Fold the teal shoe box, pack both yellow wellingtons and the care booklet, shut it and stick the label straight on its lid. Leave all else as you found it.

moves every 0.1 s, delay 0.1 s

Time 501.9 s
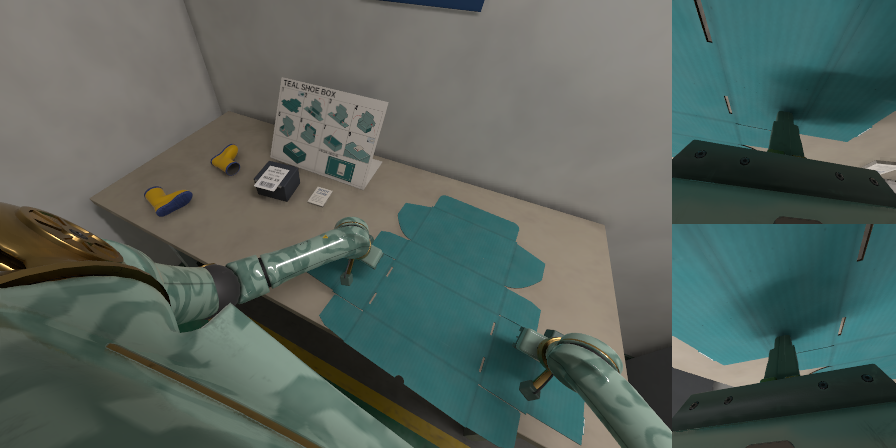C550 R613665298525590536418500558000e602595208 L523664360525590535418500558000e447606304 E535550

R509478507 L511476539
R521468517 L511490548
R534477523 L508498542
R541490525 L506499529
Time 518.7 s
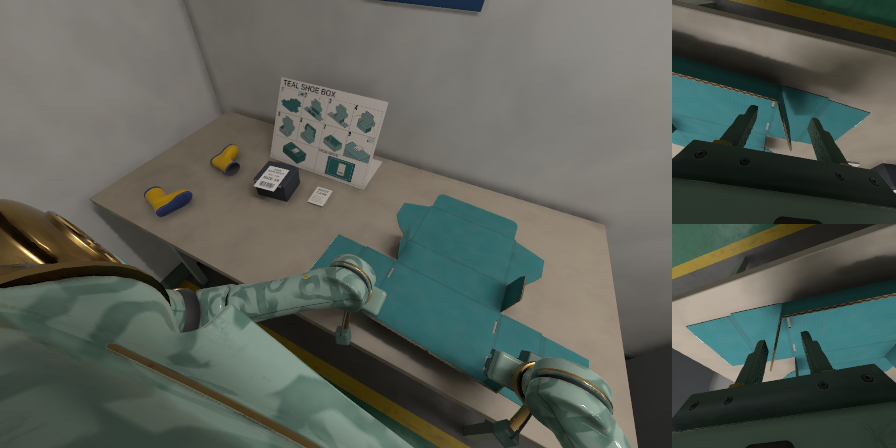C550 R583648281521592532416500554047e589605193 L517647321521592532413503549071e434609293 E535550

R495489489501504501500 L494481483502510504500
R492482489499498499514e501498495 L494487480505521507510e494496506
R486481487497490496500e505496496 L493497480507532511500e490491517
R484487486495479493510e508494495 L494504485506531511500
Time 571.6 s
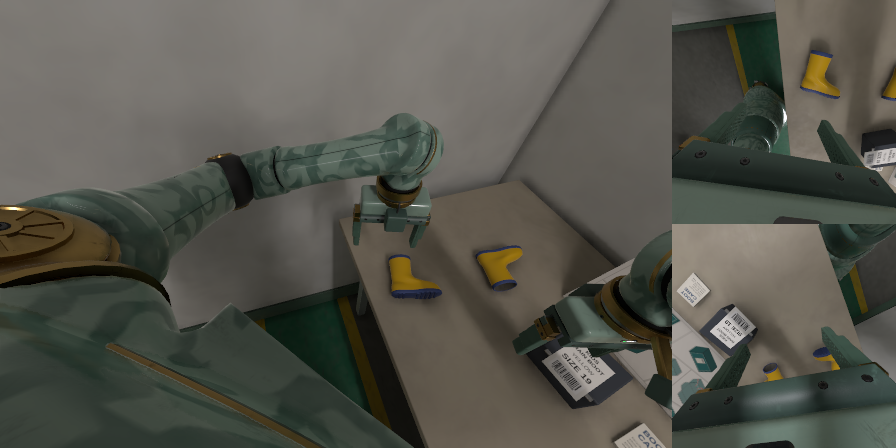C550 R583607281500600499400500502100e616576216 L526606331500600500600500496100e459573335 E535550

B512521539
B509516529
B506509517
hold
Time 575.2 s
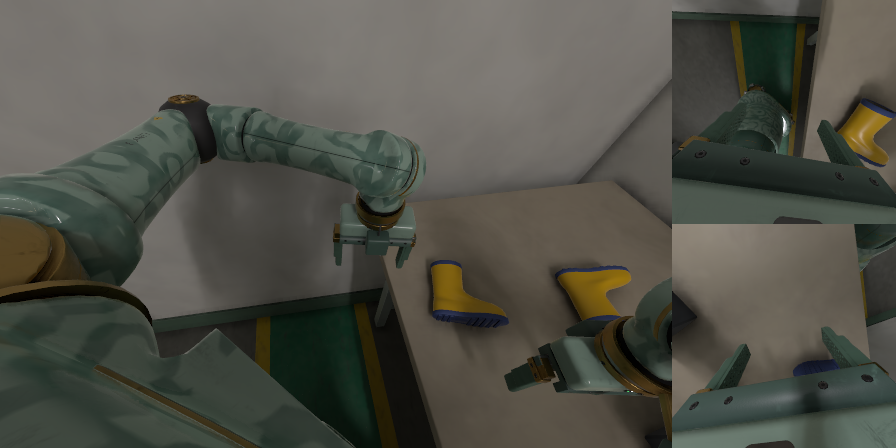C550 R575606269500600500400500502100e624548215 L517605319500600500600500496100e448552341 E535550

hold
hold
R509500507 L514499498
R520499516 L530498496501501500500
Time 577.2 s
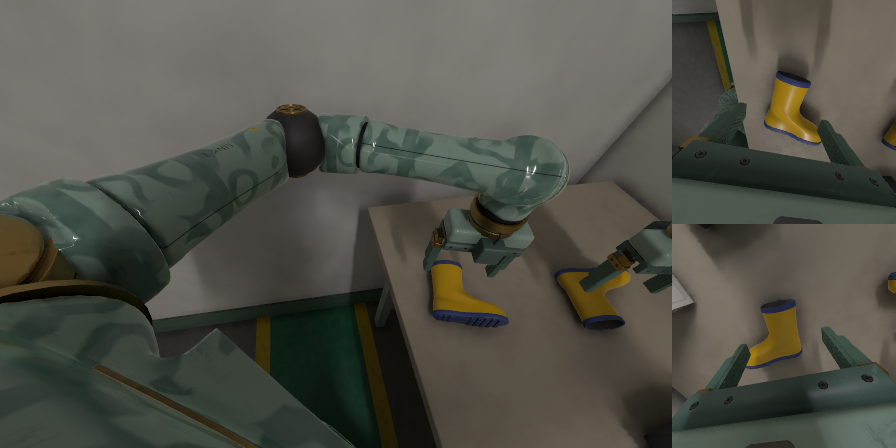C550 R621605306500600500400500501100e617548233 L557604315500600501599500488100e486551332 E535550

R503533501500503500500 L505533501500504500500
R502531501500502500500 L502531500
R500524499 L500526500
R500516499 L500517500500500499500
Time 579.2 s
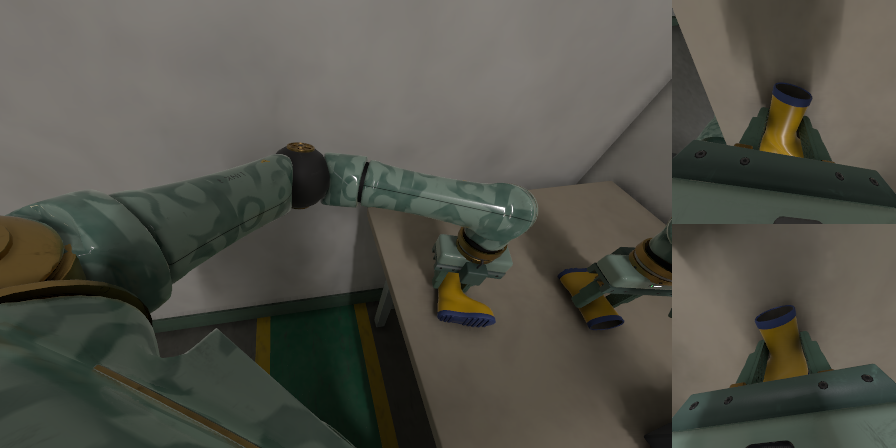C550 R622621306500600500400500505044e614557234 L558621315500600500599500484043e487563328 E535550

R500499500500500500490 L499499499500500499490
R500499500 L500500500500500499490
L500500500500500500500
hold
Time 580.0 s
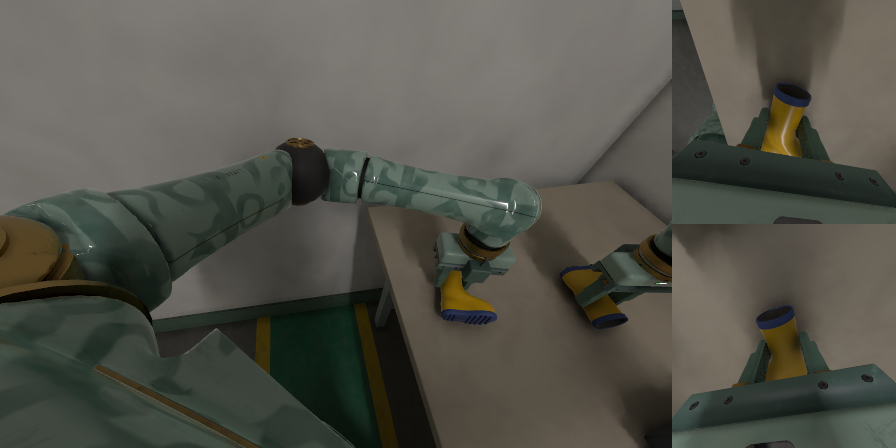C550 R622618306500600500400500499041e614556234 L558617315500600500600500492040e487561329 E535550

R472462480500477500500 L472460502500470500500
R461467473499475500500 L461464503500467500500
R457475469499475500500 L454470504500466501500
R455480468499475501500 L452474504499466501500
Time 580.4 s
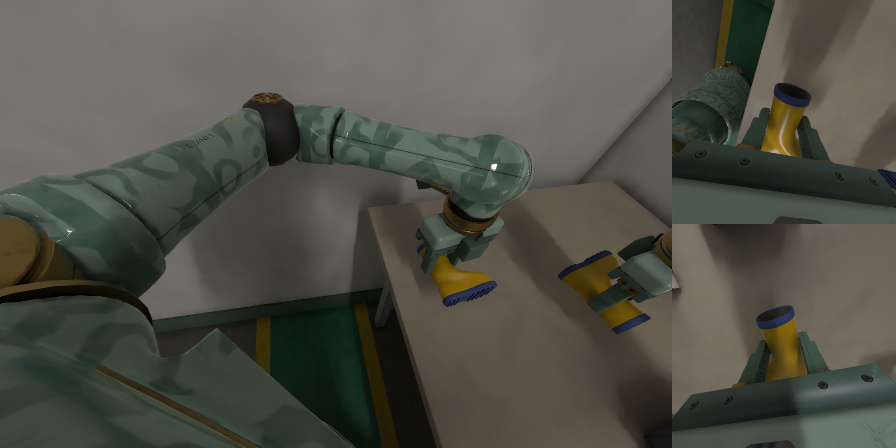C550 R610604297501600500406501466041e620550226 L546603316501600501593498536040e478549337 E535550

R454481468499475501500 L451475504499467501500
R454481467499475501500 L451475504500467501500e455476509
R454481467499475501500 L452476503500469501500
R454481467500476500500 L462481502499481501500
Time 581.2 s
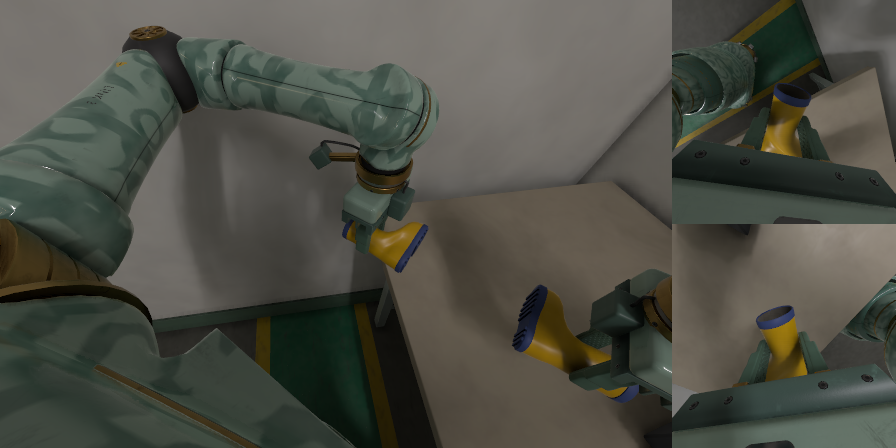C550 R575589271501600500443500418041e624541218 L516588319500600500557500582040e447533343 E535550

hold
hold
hold
R500498500 L499498500
R499493500501500500500e499490498 L499493499e498491498
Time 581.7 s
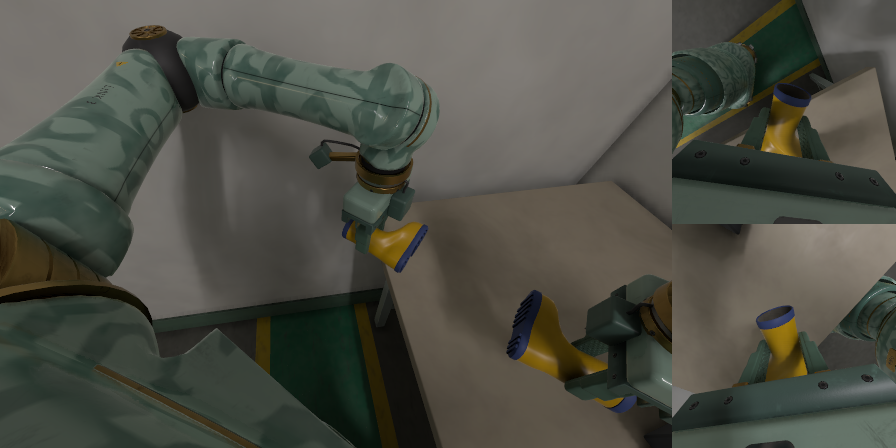C550 R572588270500600499443499418041e624539219 L516588319500600500557500582040e447533343 E535550

R499486499e498479497 L499486499e498482496
R499480499e497472496 L499480499501500499500e498476495
R499477499e496469496 L500477499e498475495
R500477500e496471496 L500478500e498476494
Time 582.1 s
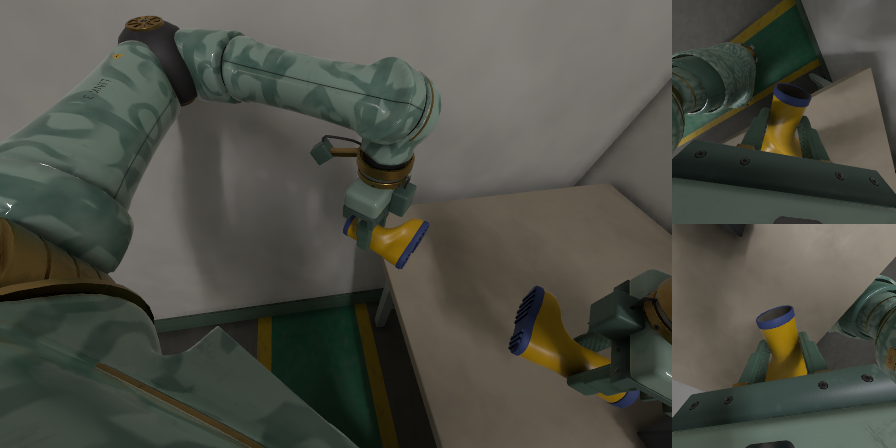C550 R573587271500600500443500418041e624535219 L516586321500600501557499582040e447530343 E535550

R500480499e496476496 L500480499e498479495
R499484499e496481496 L500483499e498482495
R500481500501500499500e496477496 L500481500e498479495
R500480499e496477496 L499481499e498479495
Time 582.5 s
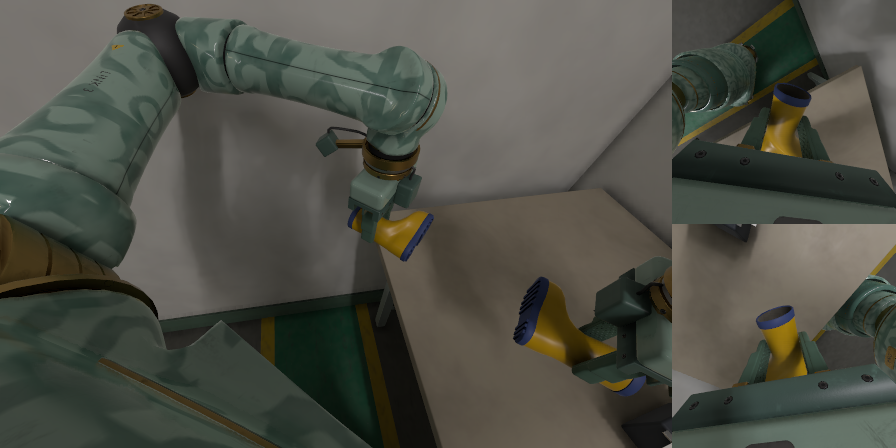C550 R575586274500600500443500418041e624532220 L518585323500600501557499582040e448528343 E535550

R499480499e496478496 L499481499e498480495
R499479500e496475496 L500478500e498478495
R500479500e496475496 L500478500e499477495
R500479499e496476496 L500479499e499478495
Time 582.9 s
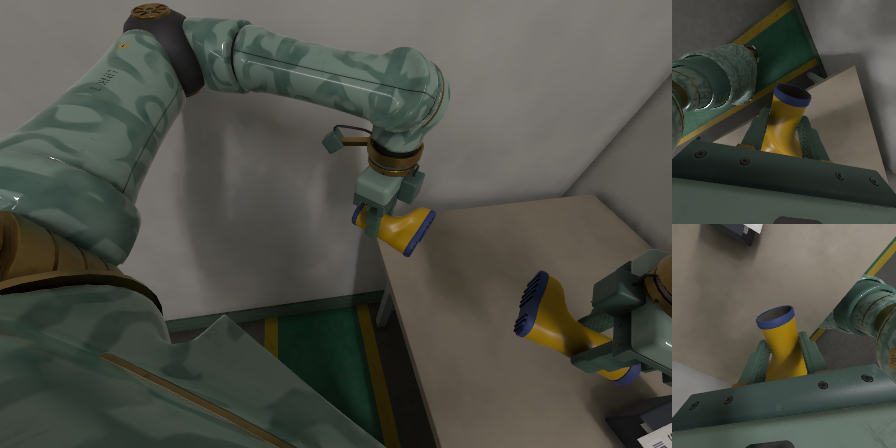C550 R577586277501600500443501418041e624531222 L520586326500600501557499582040e450528344 E535550

R500479499e496476496 L500479500e499478495
R500477500e496474497 L500477500e499476495
R499478500500500501500e496476497 L499479499e499478496
R499478500e496476497 L500479499e499478496
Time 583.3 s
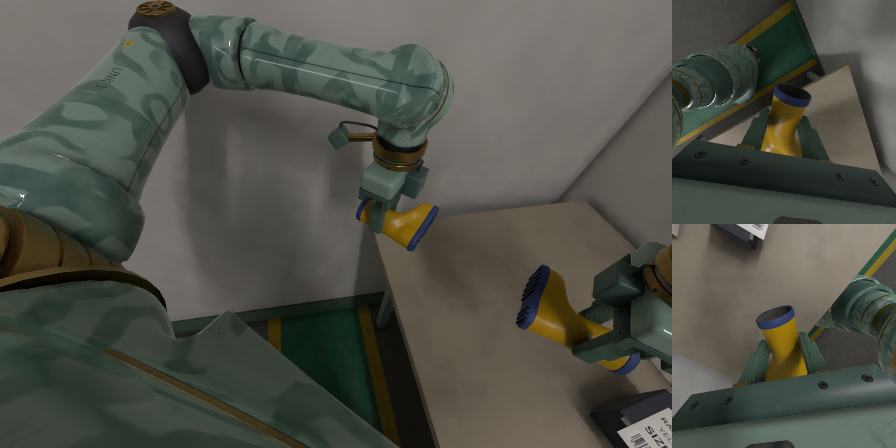C550 R579587279501600500443501418041e624529223 L522586329500600501557499582040e451527345 E535550

R500478500e496475498 L500478500e499477496
R500479500e497477498 L500479500e499478496
R500481500e497479498 L500481500e499481497
R500484499e497481499 L500484500e499483497
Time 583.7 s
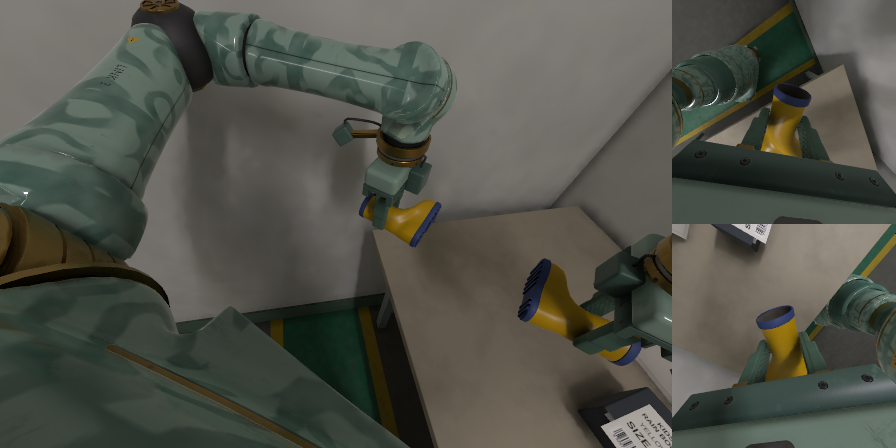C550 R580586282500600500443500418041e624528224 L524586331500600501557499582040e452526345 E535550

R500488499500500500500e498483499 L500488500e499486497
Re498491500 L499494499499499500500e499493499
R500498500 Le500496499
Re500500500 L500500500500500500500e500499500
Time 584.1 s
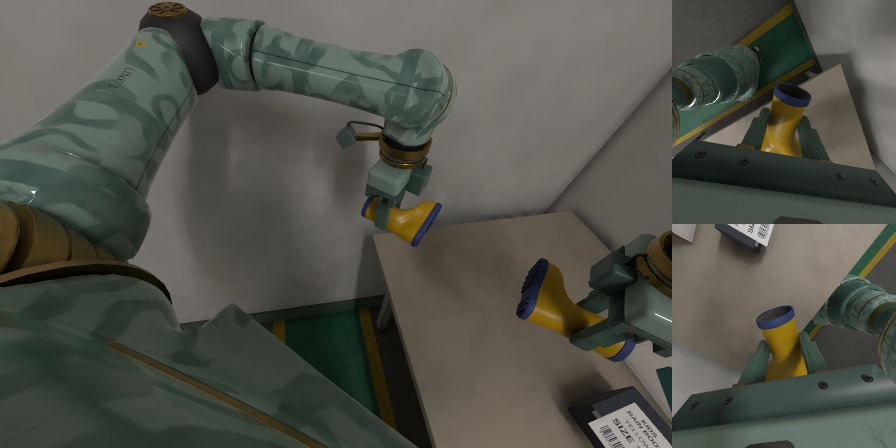C550 R581589283500600500443500418041e624529225 L525588332500600501557499582040e453528346 E535550

hold
hold
L500496500
B499498496
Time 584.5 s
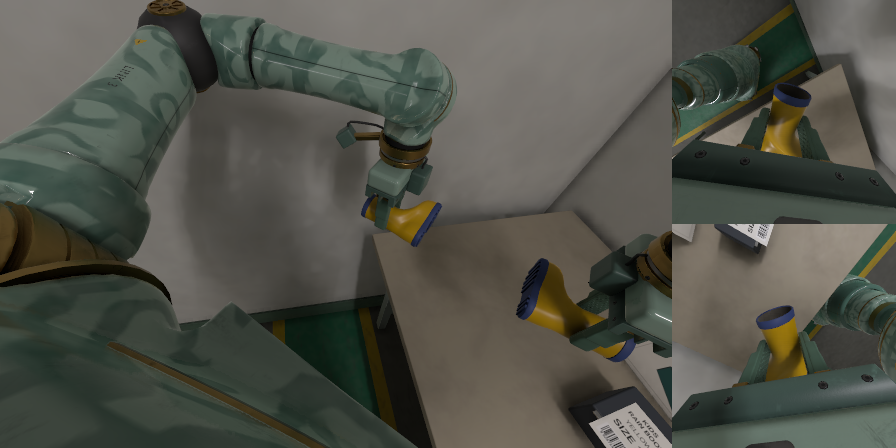C550 R581589283500600500443500418041e624528224 L525588332500600501557500582040e453527345 E535550

B495494488
B491489478
B486484467
B482478456
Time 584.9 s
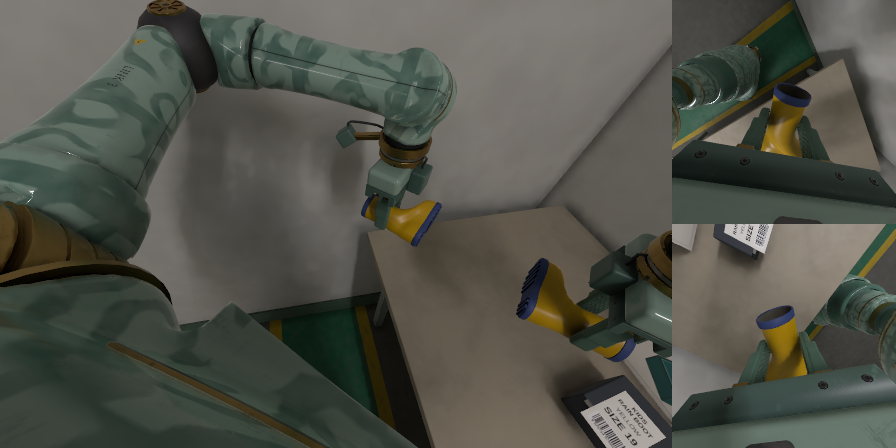C550 R581589283500600500443500418041e625528224 L525588332500600500557500582040e454527344 E535550

B478474447
B475471441
B472468434
B470466429
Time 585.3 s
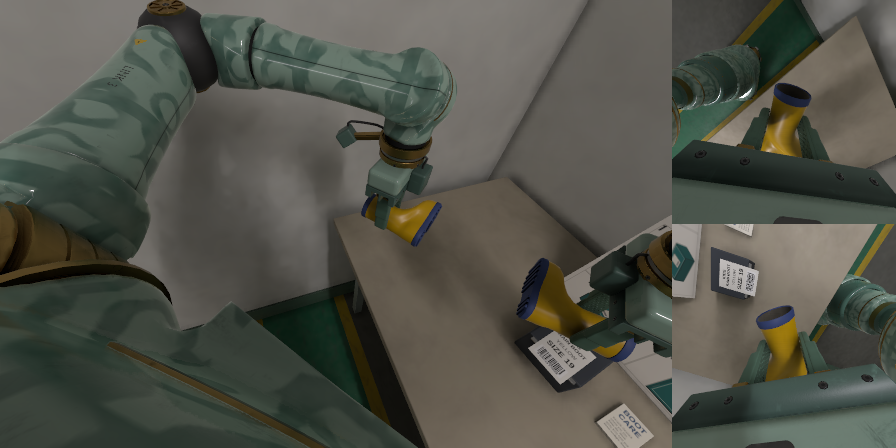C550 R581589283500600500443500418041e624528224 L525588332500600500557500582040e453527345 E535550

B468465425
B467464424
B467463423
B468464425
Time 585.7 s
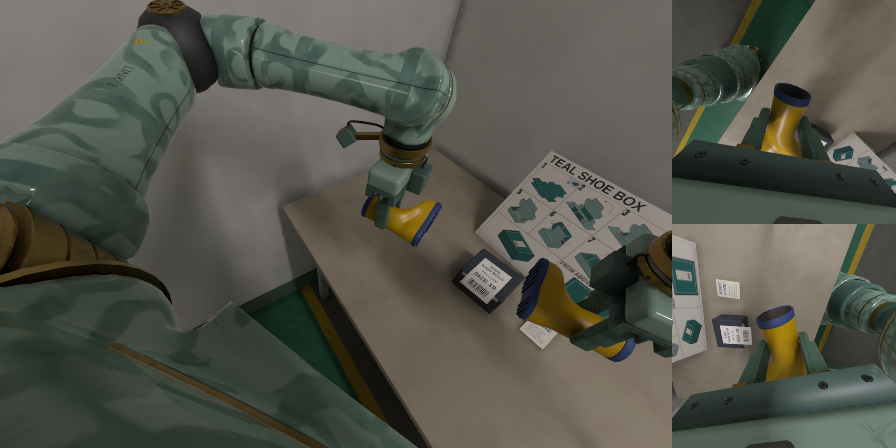C550 R581589283500600500443500418041e624528224 L525588332500600500557500582040e453527345 E535550

B469465428
B472468433
B474470439
B477474446
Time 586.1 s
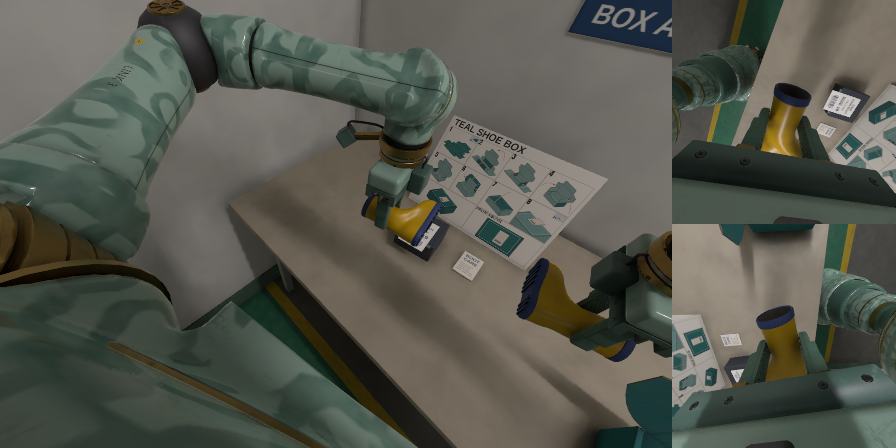C550 R581589283500600500443500418041e624528225 L524588332500600501557500582040e453527346 E535550

B481478455
B485482464
B490487475
B494493485
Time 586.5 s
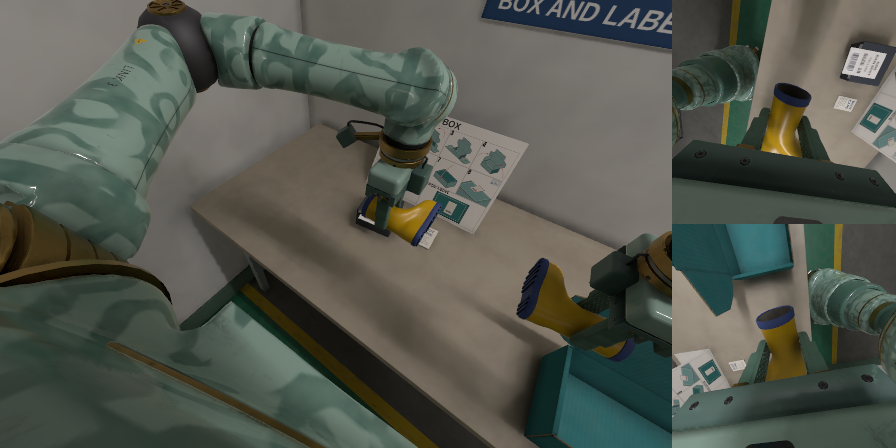C550 R581589283500600500443500418041e624528225 L525588332500600501557499582040e453527346 E535550

B498497494
B500495500
B500489501
B499482500
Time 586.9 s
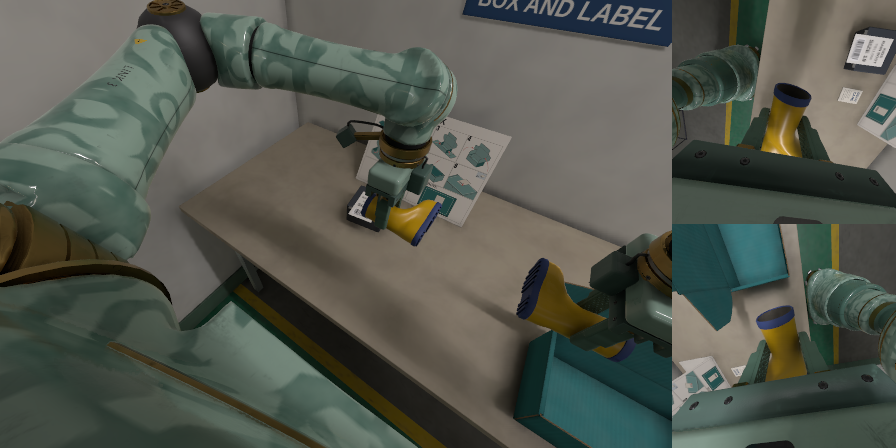C550 R581588283500600500443500418041e625528224 L525588332500600501557499582040e454527345 E535550

B498475500
B498469500
B498464500
B497460500
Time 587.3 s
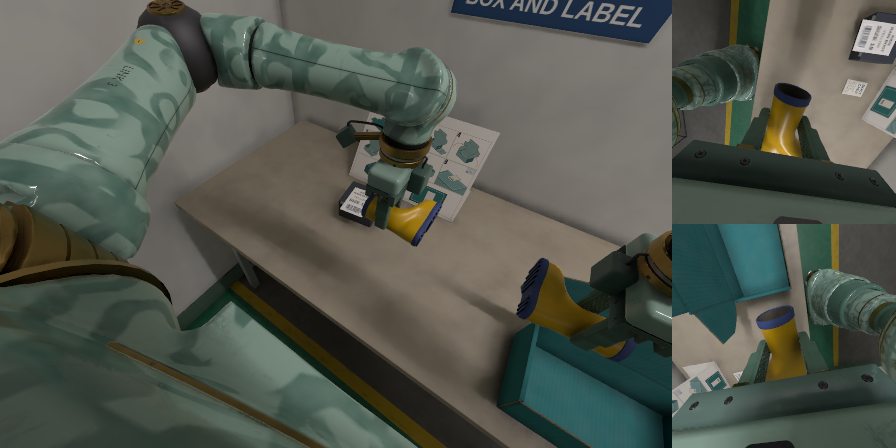C550 R581588283500600500443500418041e624528225 L525588332500600501557499582040e454527345 E535550

B497455500
B497452500
B497448499
B496446499
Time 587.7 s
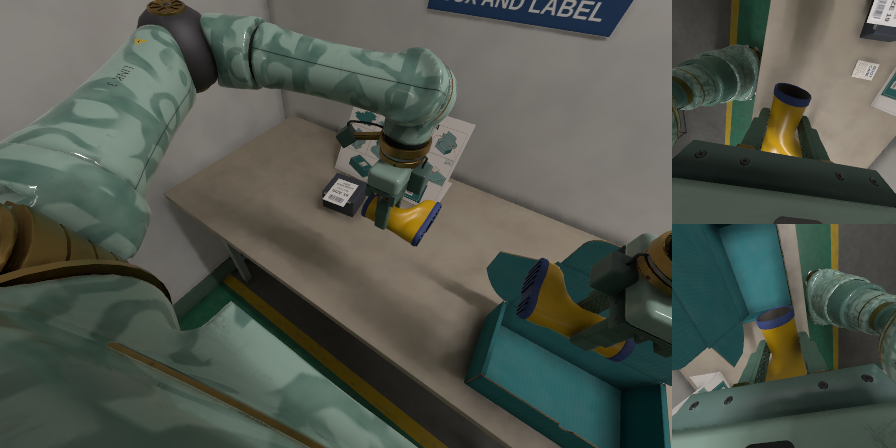C550 R581588283500600500443500418041e624528225 L525588332500600501557499582040e454527345 E535550

B496446500
B497445500
B497445500
B497447500
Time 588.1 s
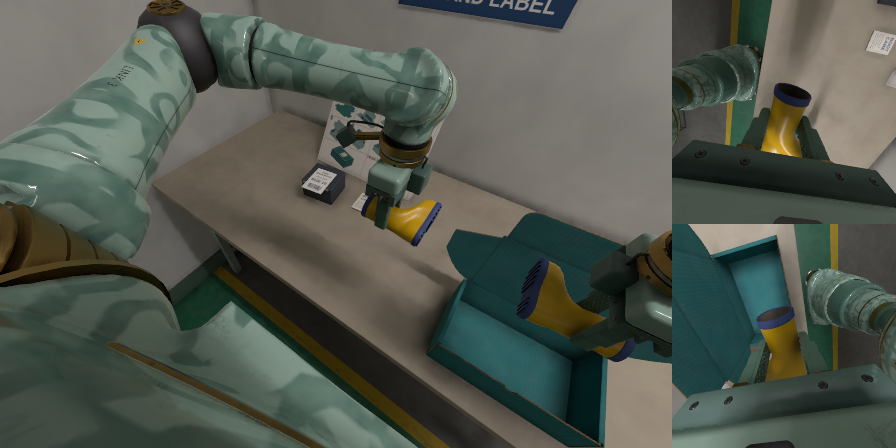C550 R581588283500600500443500418041e624528225 L525588332500600501557499582040e454527345 E535550

B496450500
B497453500
B497457500
B497461500
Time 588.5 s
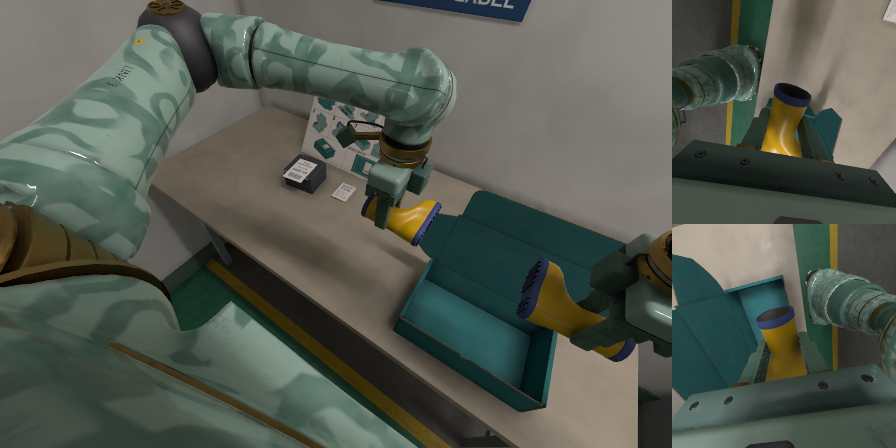C550 R581589283500600500443500418041e624528225 L524588332500600501557499582040e453527346 E535550

B498466499
B498471499
B499478500
B499484500
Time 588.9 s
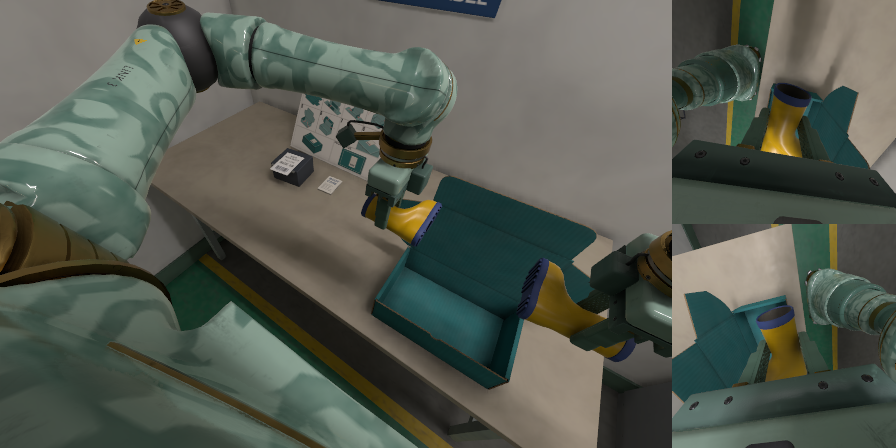C550 R581589283500600500443500418041e624528225 L524588332500600501557499582040e453527346 E535550

B499491500
hold
hold
hold
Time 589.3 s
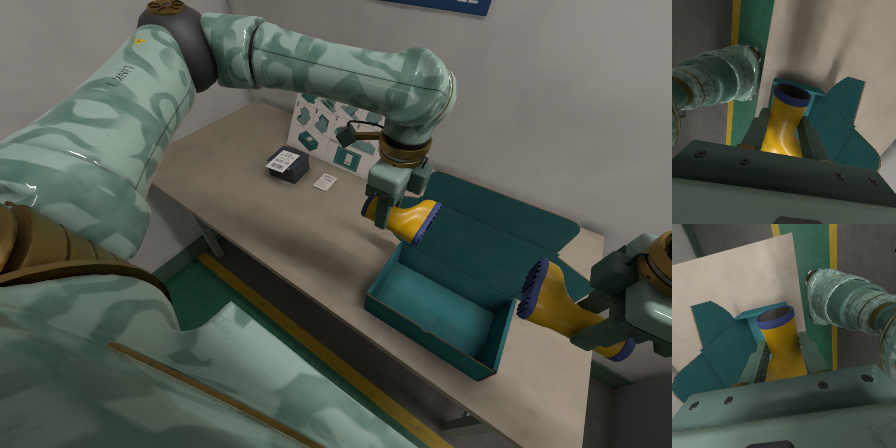C550 R581589283500600500443500418041e624528225 L524588332500600501557499582040e453527346 E535550

hold
hold
hold
hold
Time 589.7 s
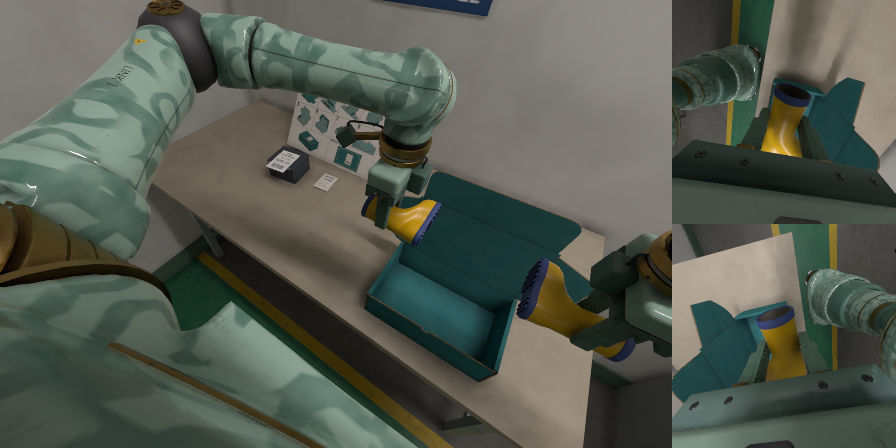C550 R581589283500600500443500418041e624528225 L525588332500600501557500582040e453527345 E535550

L504512499
L511526498
L517540497
L520549497
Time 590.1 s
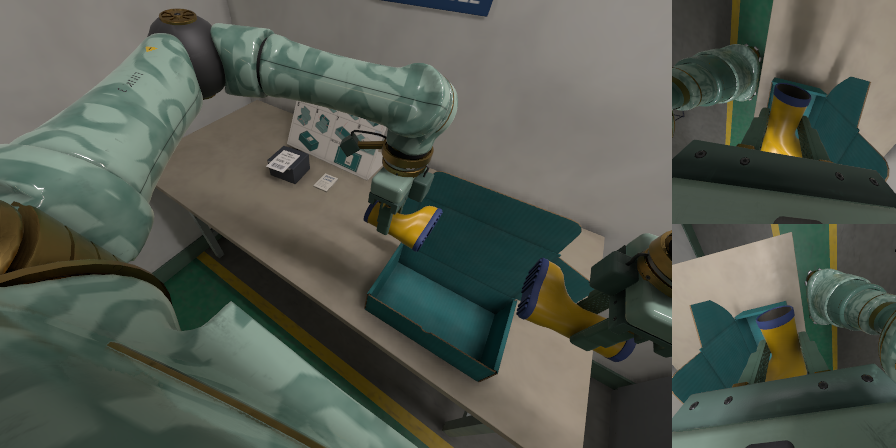C550 R581588283500600500443500418041e624528225 L527594332500600500557500582040e456530346 E535550

L522554496
L522554496
L522554496
L521554496
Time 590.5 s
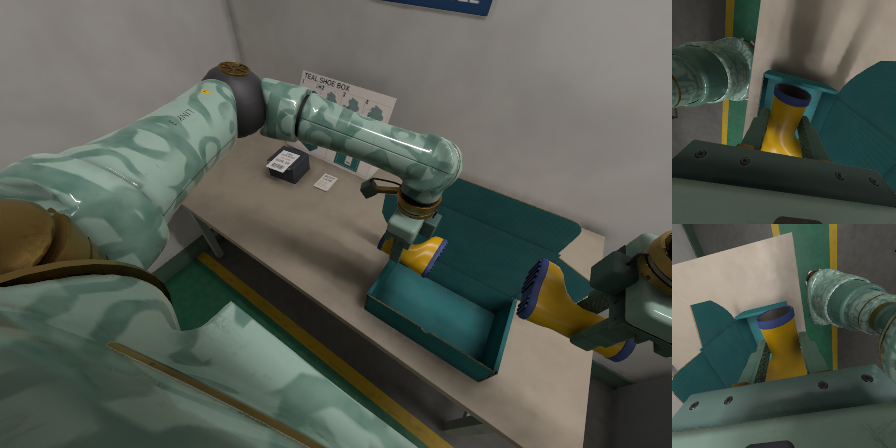C550 R581588283500600500443500418041e624528225 L536616331499600500557500582040e467545344 E535550

L518556497
L513555497
L507546498
L502535499
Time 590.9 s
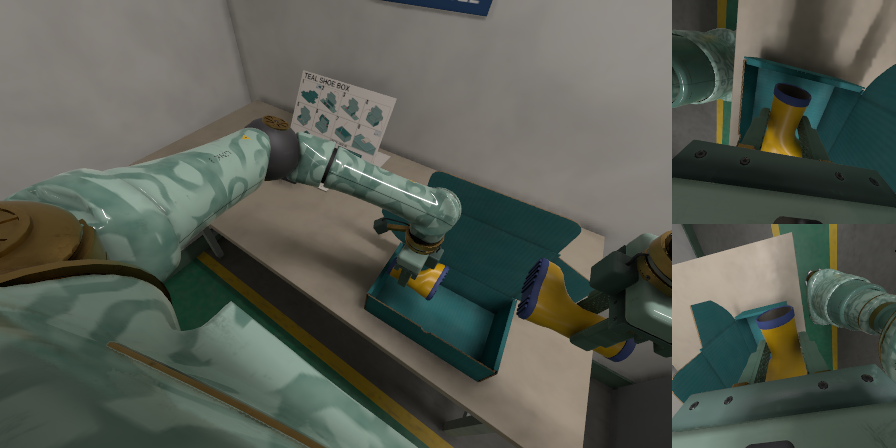C550 R581588283500600500443500418041e624528225 L544640330499600500557500582040e476560338 E535550

L500529500
L500529499
L500529499
R500501500 L500528500
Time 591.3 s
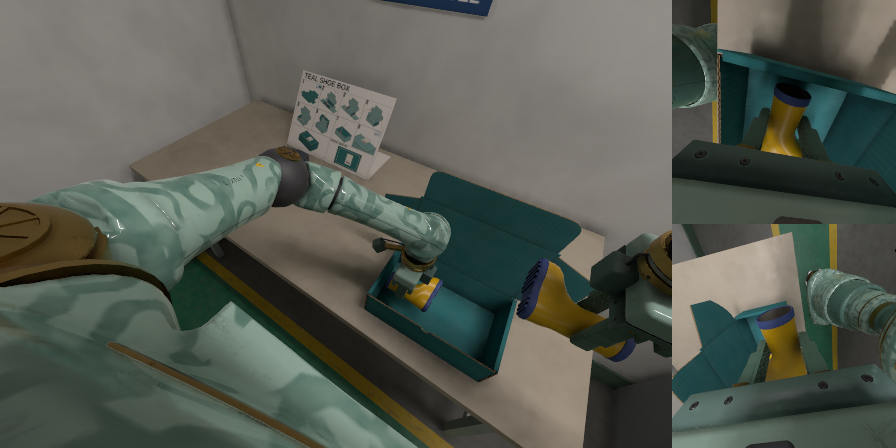C550 R581588283500600500443500418041e624528225 L544654330500600500557500582040e479570333 E535550

R498512506 L500522500
R497525512 L499515499
R496539519 L500507499
R496549524 L500502500500500500532
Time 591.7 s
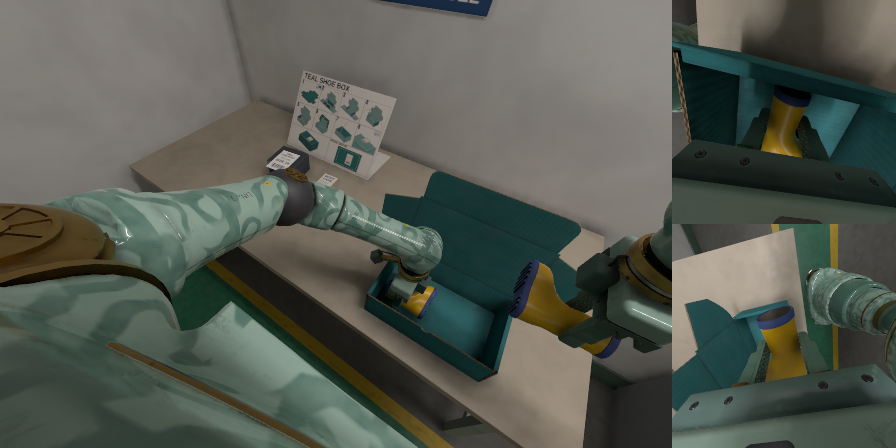C550 R581594286500600500443500418041e624531228 L544664330500600500557500582040e480575330 E535550

R495554526
R495555526 L499497500500499499500
R495555526 L499486500501490497500
R495556525501500500500 L499472500502479494505
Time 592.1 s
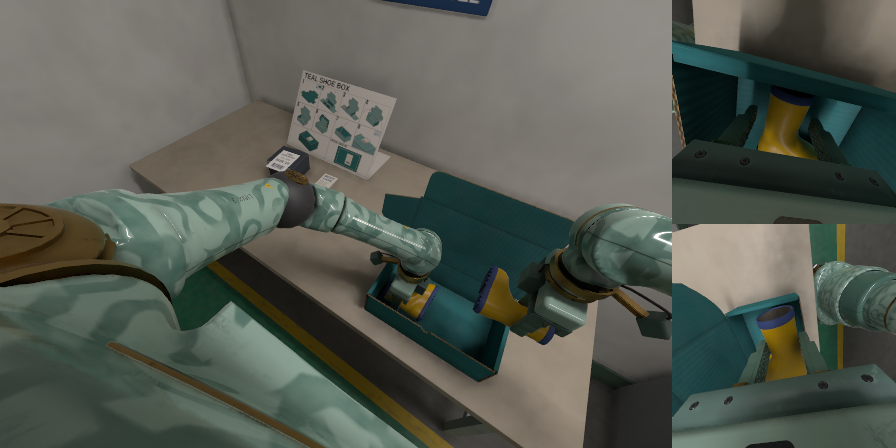C550 R579616296500600499443499418041e618546237 L544665330500600500556500583072e480576329 E535550

R495556521 L496457499504467490500e474475523
R496555516 L489449497505459488506
R498546508 L473455494505455487500
R499536502 L457467492505454486505
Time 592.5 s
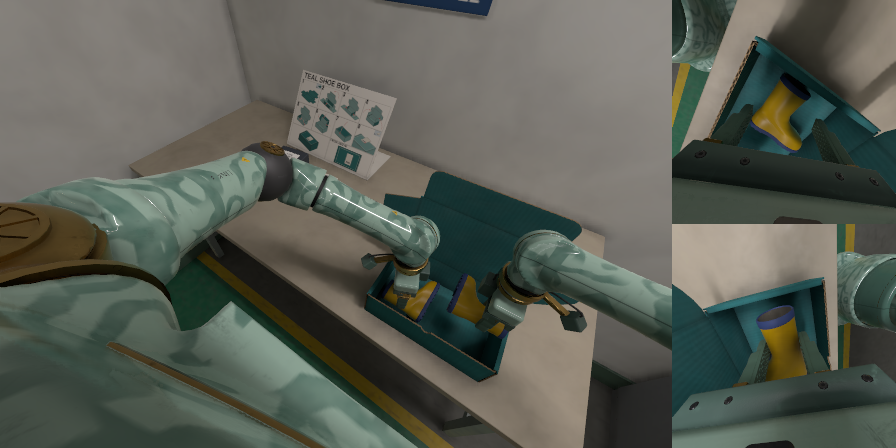C550 R577640305500600499443499418041e609562245 L542648329512599509515490598083e470566338 E535550

R499530500 L447478497505454486500
R499529500 L444485505505454486504
R500529500 L443489512505454487500
R500528500 L442491515505454487500
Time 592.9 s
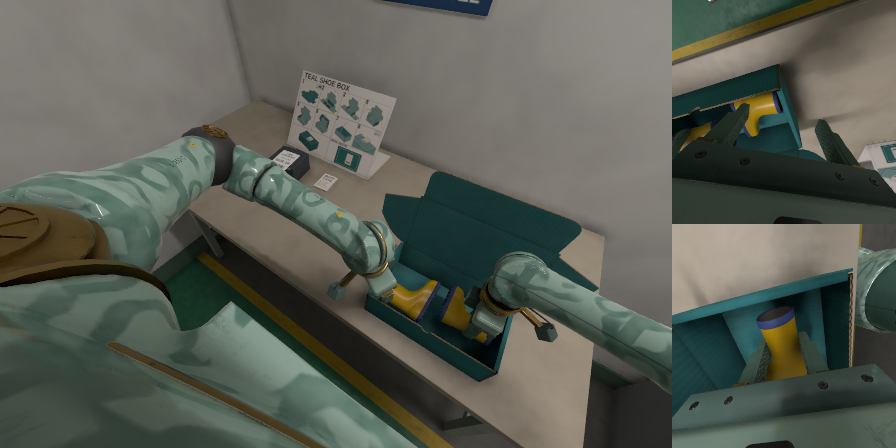C550 R577655306500600500443500418041e604571245 L522637329522594527448487584092e447564341 E535550

R500522499 L443492517505457487500
R500515499 L444493517505461489500
R500507500 L454494514503475494500
R500502500500500500531 L468496510
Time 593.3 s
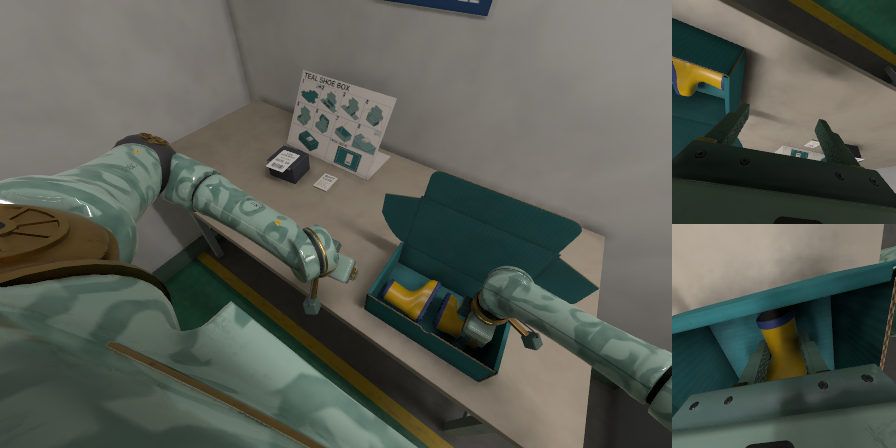C550 R577665306500600500443500418041e600576246 L498633336517587546407499536092e424564336 E535550

L483498506
hold
hold
R500498500 L500500499501500500500
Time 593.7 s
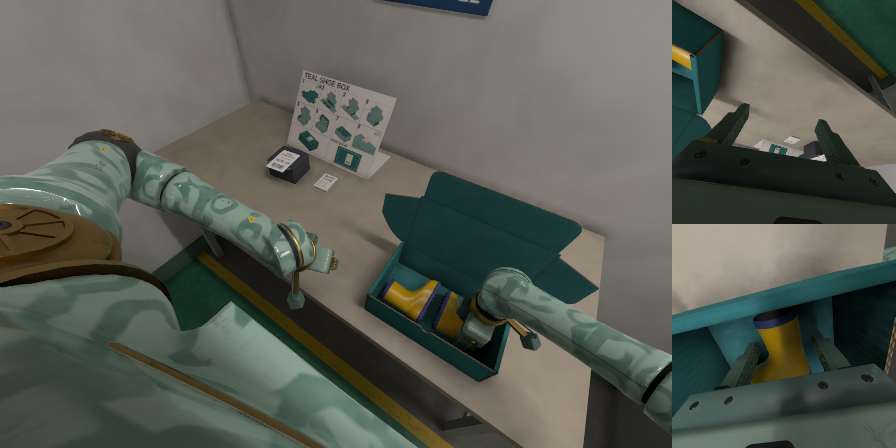C550 R577665306500600500443500418072e599577246 L489632339514587548404500528092e416561333 E535550

R499488500
R499475499 L500500499500500500500
R501461497 L500499500
R502454492e523471494
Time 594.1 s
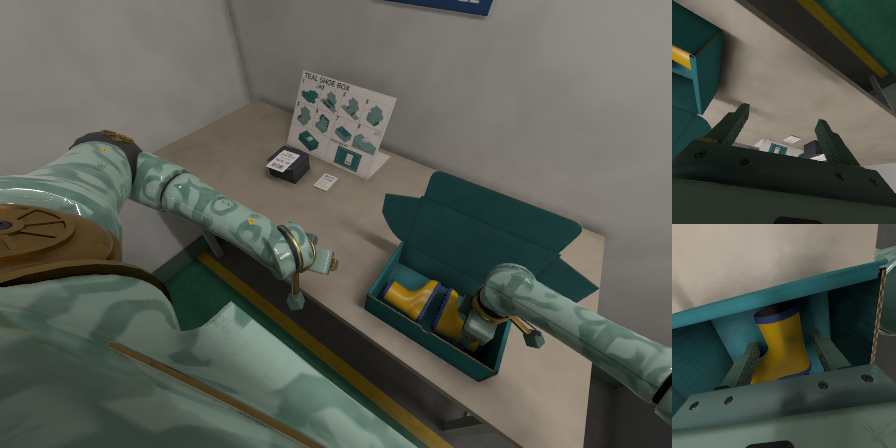C550 R577660306500600500443500418072e602574245 L489633338514587548404500528092e416561333 E535550

R504455481
R506461469
R508469460 L500500499
R508475456
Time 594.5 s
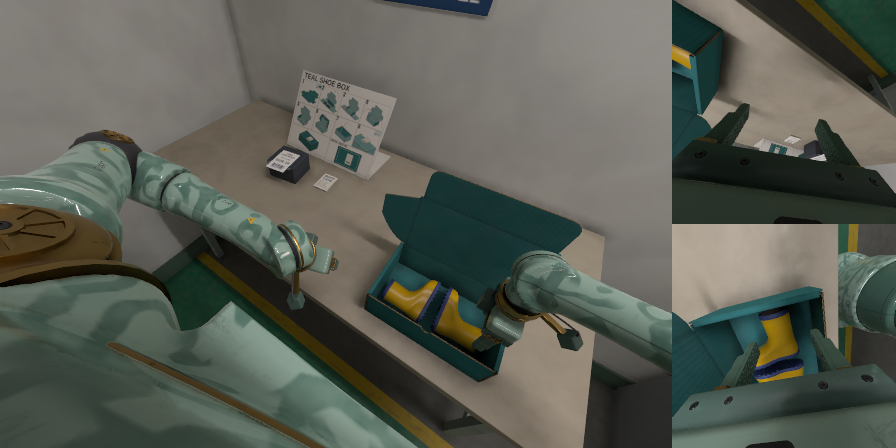C550 R579642299500600501443501418072e613562239 L489633339514587548404500528092e416561333 E535550

R506482463
R504488474
R502494486
hold
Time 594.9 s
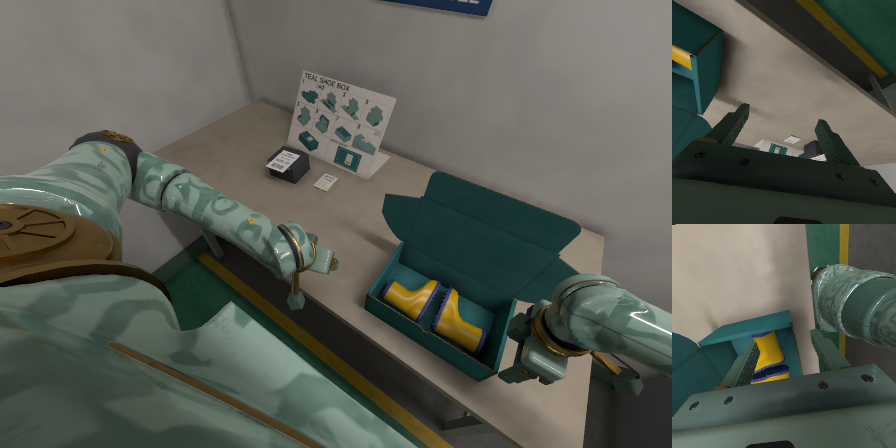C550 R581634284500600501443500418072e621556227 L489633339514587548404500528092e416561333 E535550

hold
R500500500
B500501499
B503506494
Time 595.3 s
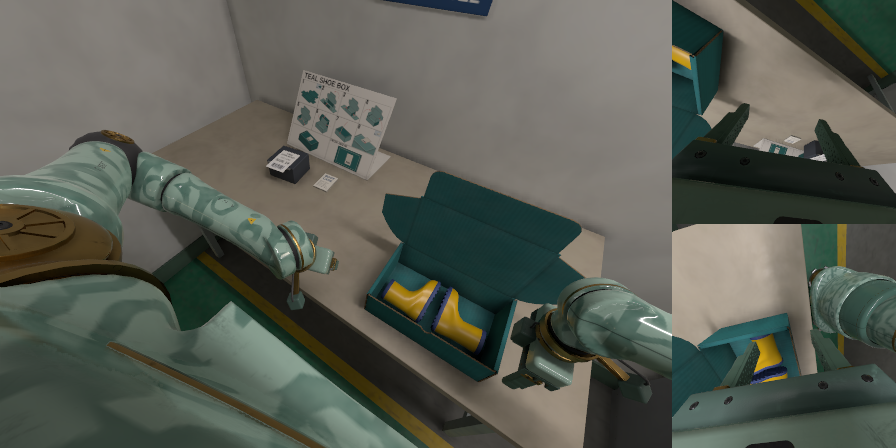C550 R582633282500600500443500418072e622556226 L489633339514587548404500528092e416561333 E535550

B509515484
B516525472
B522534462
B525540456
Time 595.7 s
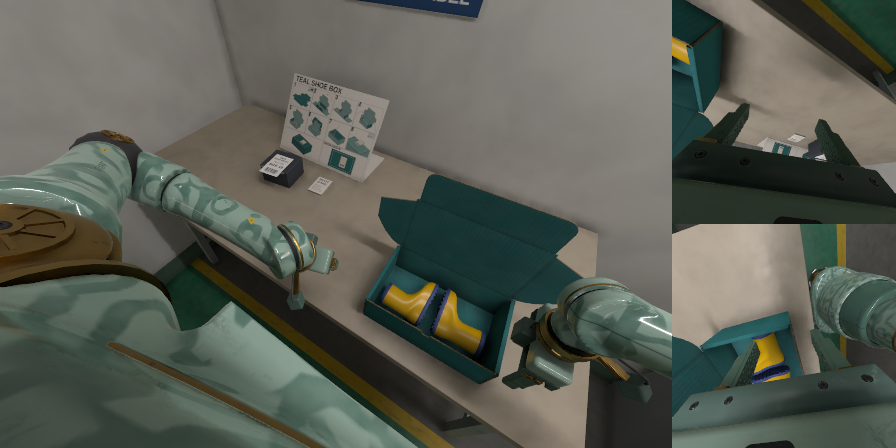C549 R582633283500600500443500418072e621556227 L489632339514586548404500528092e416561334 E535550

B527543452
B527542453
B525539456
B521533463
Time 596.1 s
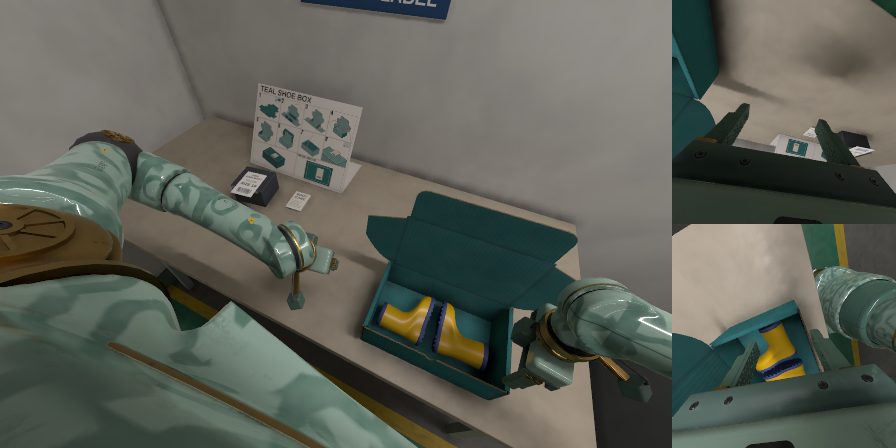C550 R582633282500600500443500418072e622556226 L489633339514587548404500528092e417561333 E535550

B515525473
B508514485
hold
hold
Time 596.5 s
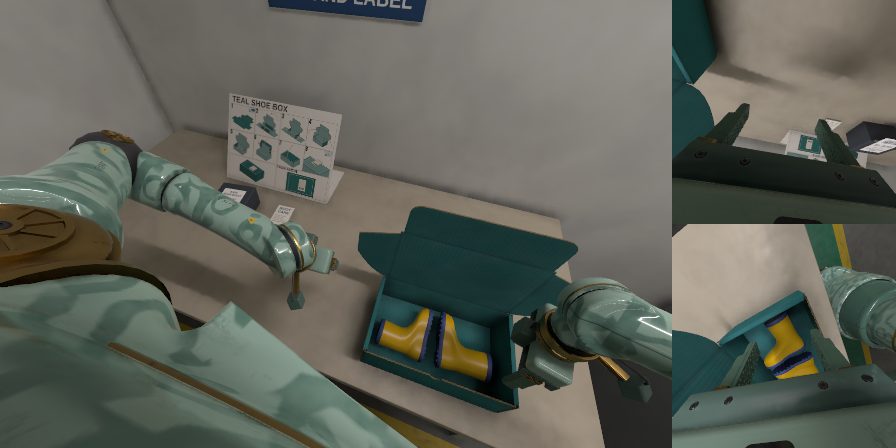C550 R582633282500600499443499418072e622556225 L489633338514587548404500528092e417561332 E535550

hold
hold
hold
L493503510
